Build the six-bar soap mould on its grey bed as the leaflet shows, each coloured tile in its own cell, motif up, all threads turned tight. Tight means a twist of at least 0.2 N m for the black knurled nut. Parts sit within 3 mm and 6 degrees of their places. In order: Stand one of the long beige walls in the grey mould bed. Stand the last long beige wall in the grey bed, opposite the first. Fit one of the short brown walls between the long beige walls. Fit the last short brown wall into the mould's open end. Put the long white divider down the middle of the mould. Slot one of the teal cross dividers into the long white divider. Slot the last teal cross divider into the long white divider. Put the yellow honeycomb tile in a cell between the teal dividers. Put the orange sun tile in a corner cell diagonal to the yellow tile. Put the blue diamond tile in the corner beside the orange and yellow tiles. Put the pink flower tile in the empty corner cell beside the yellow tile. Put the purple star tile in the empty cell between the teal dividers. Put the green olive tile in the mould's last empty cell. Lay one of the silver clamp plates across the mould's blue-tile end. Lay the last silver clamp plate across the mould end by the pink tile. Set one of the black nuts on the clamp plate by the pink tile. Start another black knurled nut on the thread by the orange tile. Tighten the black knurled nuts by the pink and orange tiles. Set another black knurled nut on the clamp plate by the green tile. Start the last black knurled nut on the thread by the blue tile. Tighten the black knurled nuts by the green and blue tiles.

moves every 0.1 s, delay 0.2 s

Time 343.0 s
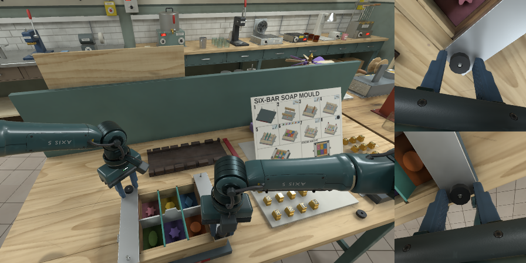C536 R513628310500600500599500514036e586559298 L444628343500600500444500417036e394541296 E500536

R500500500500444500500 L500499500500444500500
R500500500500444500500e498489503 L500500500500444500500
R500500500500444500500 L500500500500445500500
R500500500500443500500 L501500500500445500500e503497502
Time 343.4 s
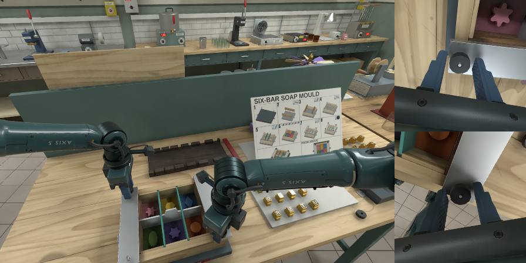C536 R513628310500600500557500582036e585556299 L444628343500600499523499403036e395540296 E500536

R500500500500443500500 L501500500500444500500
R500499500500444500500 L500500500500445500500
R500499500500444500500e497489502 L499499500500445500500
R499500500500444500500 L500500500500444500500
